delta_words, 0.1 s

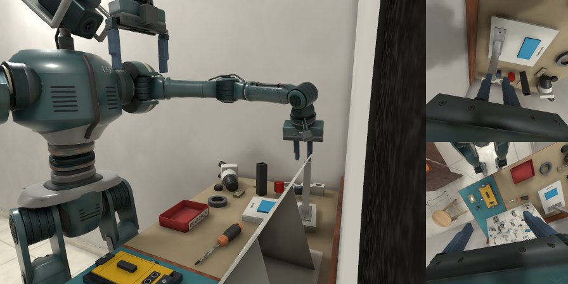R -154 -64 578, 0 100 0, 62 0 79, 110. L 282 196 785, 18 91 38, -91 1 42, 24. Base. Camera 418, 0 18 98, 100 2 0

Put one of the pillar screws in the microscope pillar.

R away 1 tipaway 0 L left 30 down 6 away 30 cw 8 tipleft 1
